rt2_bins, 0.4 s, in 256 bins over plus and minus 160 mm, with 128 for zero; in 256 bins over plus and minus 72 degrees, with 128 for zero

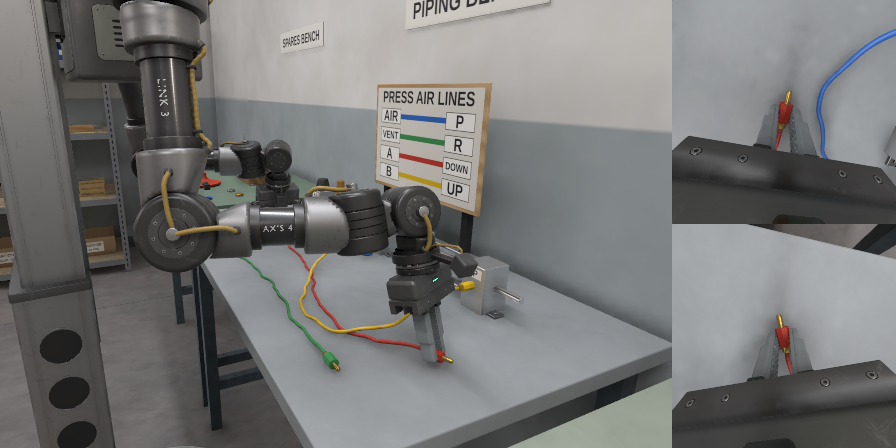R 355 -491 27, 9 -25 -97, -94 -35 0, 15. L 428 232 22, 4 20 -98, 99 -14 1, 15. Base. Camera -84 -938 394, 50 82 -28, 86 -52 1

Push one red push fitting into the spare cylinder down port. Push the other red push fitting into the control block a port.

0 159 158 163 128 128 148 254 142 120 158 129 125 101 255 128 128 128
